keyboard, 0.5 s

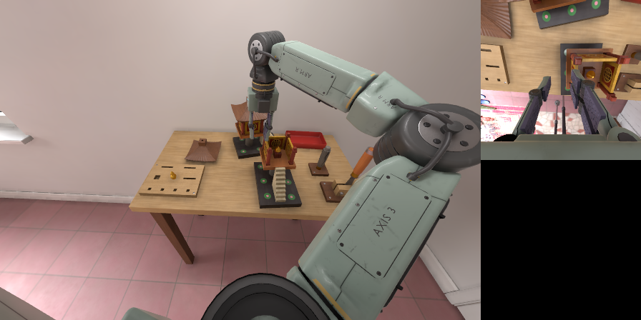R 64 330 485, 0 100 0, 100 0 3, 36. Base. Camera 547, 0 68 73, 100 0 0

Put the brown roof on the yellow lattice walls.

> a108 f35 w52 e4 z14
